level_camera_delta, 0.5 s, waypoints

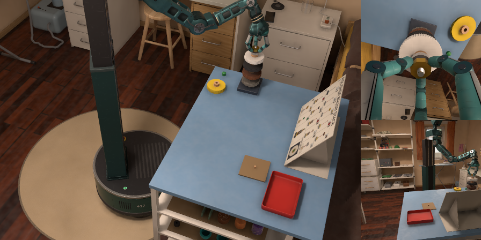R 390 1296 1817, -1 100 0, -81 -1 59, 31, tips 0 -24 151, 20 12 152, -20 12 151. Base. Camera 1545, 1 70 71, 100 -1 0

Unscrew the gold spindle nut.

R501499501500434499485t500516493i480488489m518489490 B500500500
